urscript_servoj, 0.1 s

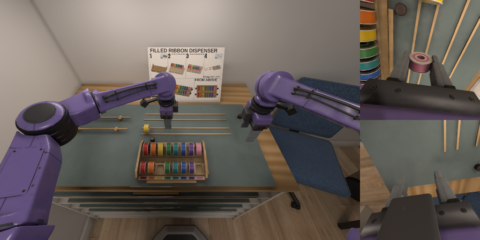R joints 112 62 75 111 -43 -110 -6, 466 -259 146, -1 0 -100, 100 0 -1, 57. L joints 97 19 80 75 -50 -101 -3, 566 54 86, 0 0 -100, 100 0 0, 42. Torso joints 699. Base. Camera 128 0 593, 66 0 -75, 0 -100 0
servoj([1.9533, 1.0798, 1.3030, 1.9452, -0.7553, -1.9210, -0.1089]) # right
rq_move(99) # right
servoj([1.6952, 0.3281, 1.3908, 1.3131, -0.8768, -1.7631, -0.0570]) # left
rq_move(140) # left
set_torso([0.699])
set_base([0.000, 0.000, 0.0000])

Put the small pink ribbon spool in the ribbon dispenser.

servoj([1.9527, 1.0796, 1.3030, 1.9448, -0.7562, -1.9202, -0.1095]) # right
servoj([1.7060, 0.3250, 1.3988, 1.3058, -0.8567, -1.7864, -0.0500]) # left
rq_move(167) # left
set_base([0.000, 0.000, -0.0003])
